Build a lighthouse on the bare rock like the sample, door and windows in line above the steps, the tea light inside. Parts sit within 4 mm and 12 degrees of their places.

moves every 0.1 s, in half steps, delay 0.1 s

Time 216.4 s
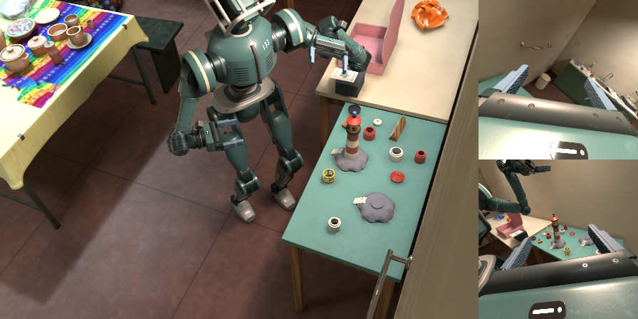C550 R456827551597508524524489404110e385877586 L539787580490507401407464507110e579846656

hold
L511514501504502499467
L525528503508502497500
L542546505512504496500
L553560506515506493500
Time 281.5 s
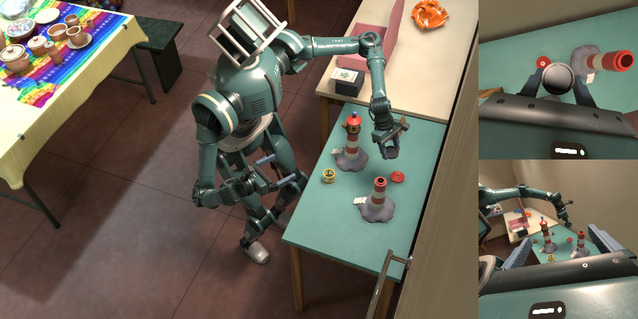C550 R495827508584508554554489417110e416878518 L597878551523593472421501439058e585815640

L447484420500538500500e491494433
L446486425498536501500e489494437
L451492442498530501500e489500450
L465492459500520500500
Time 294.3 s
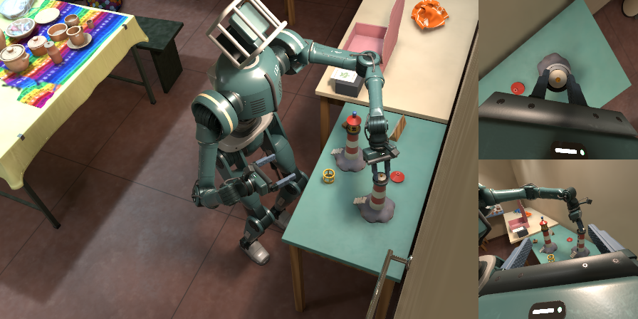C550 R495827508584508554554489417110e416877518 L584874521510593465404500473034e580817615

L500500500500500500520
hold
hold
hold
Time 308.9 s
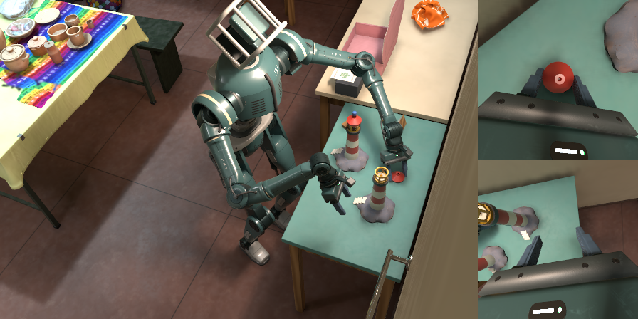C550 R545867490539591485465500406067e455847492 L611925559512590459404501473056e580840642

L500490500
L500474500e507480505
L498448497
L493426495
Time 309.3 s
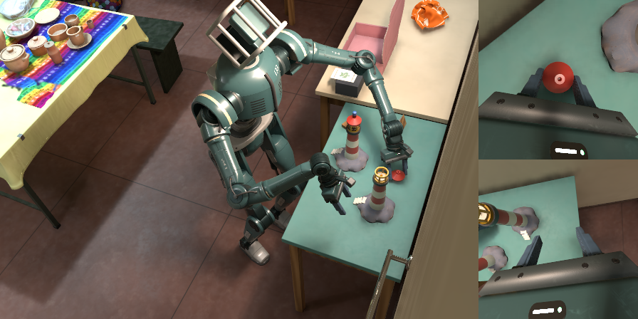C550 R546867490539591485465500406067e455846492 L611922559512590459404501473056e581838643

L488408491
L486400488
L482396484
L478396479
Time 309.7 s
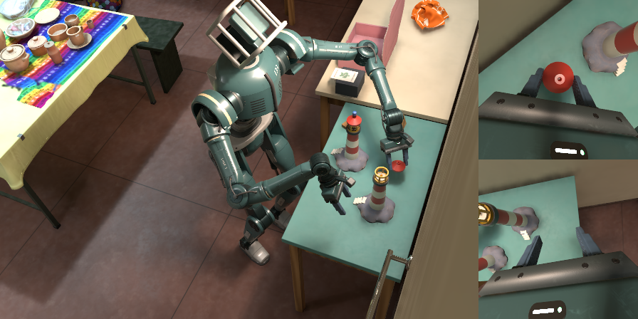C550 R545867490539591485465500406067e455846492 L608902556512590459404501473056e583830647

L474398477
L471402472e507456489
L466406466
L458408459
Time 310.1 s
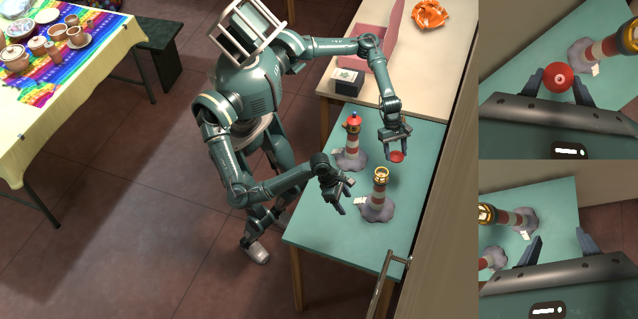C550 R545867490539591485465499406067e455846492 L602880551512590459404500473056e584821647

L453416453
L447426445
L442442439
L440460433
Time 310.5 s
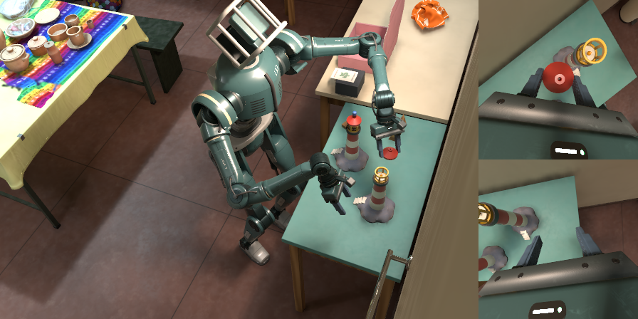C550 R545867490539591485465499406067e455847492 L592863540512590459404500473056e585814639

L449482441
L462500456
L479506473
hold
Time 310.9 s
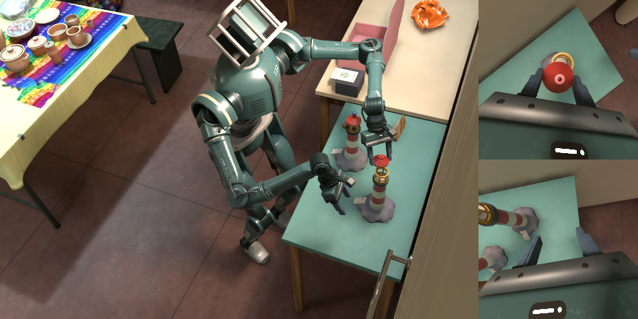C550 R545867490539591485465499406067e455847492 L582860529512590459404500473056e583812627

L499502498
hold
hold
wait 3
L502500493
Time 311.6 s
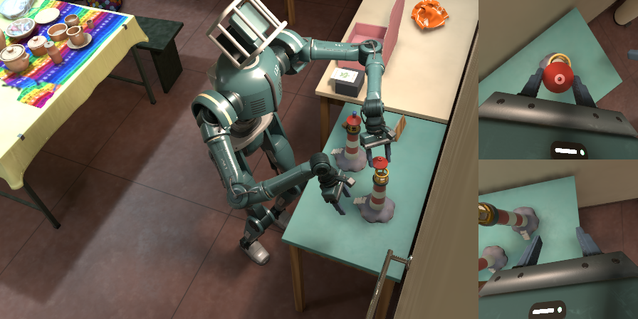C550 R545867490539591485465500406067e455847492 L582861528512590458404500473056e583812625

L503502485
L504504479
L507506477
L505506481
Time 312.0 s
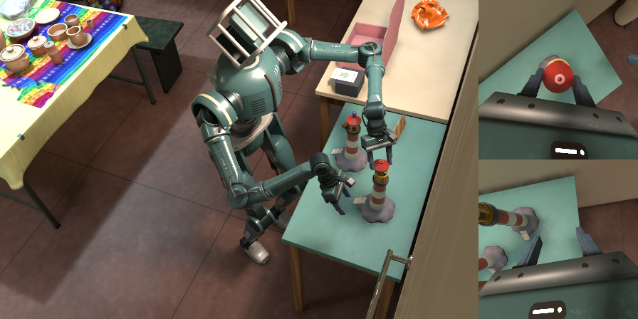C550 R545867490539591485465500406067e455847492 L583862525512590459404500473056e582813623

L503508488
L502512493
L500514497
L500512500
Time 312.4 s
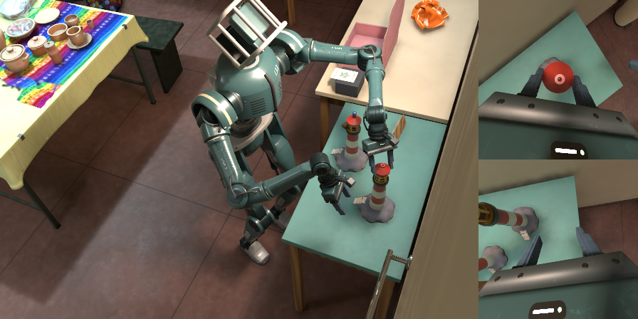C550 R545867490539591485465499406067e455847492 L583864522512590459404500473056e582814620

L500510500
hold
hold
hold
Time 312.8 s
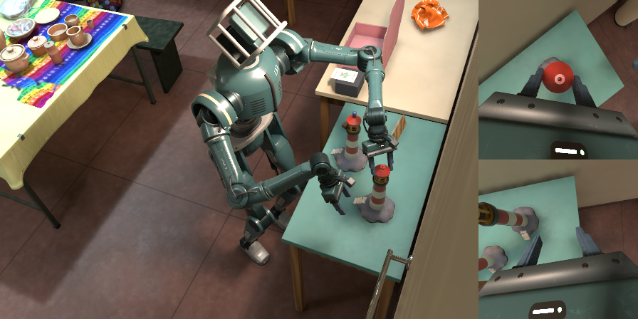C550 R545867490539591485465500406067e455847492 L583866522512590458404500473056e581815619

L500500500500500500520
hold
hold
hold
hold
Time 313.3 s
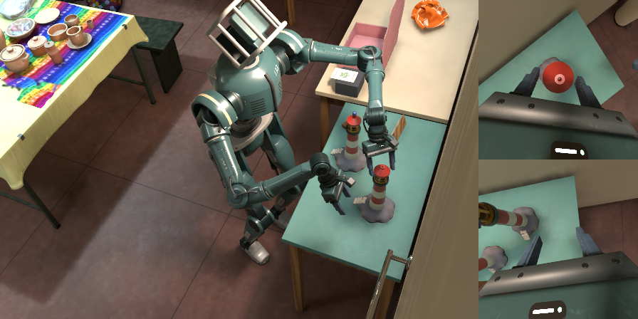C550 R545867490539591485465500406067e455847492 L583866522512590458404500473075e581815619

hold
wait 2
L499484506
L502466516
L515460539500496500500e509472534
